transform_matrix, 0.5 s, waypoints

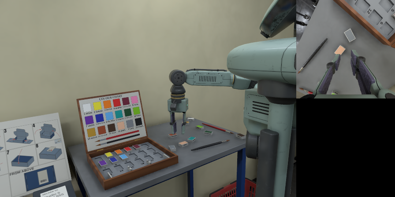R 616 73 77, 0 0 -100, 73 68 0, 30. Base. Camera -176 548 422, 90 -38 -20, -40 -92 -6
matrix: -0.682 0.731 -0.001 0.616 0.731 0.682 0.005 0.073 0.004 0.003 -1.000 0.077; gripper: 0.030
base: 0.000 0.000 0.000

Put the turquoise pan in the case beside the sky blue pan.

matrix: -0.473 0.881 0.002 0.623 0.881 0.473 -0.003 -0.004 -0.003 0.001 -1.000 0.059
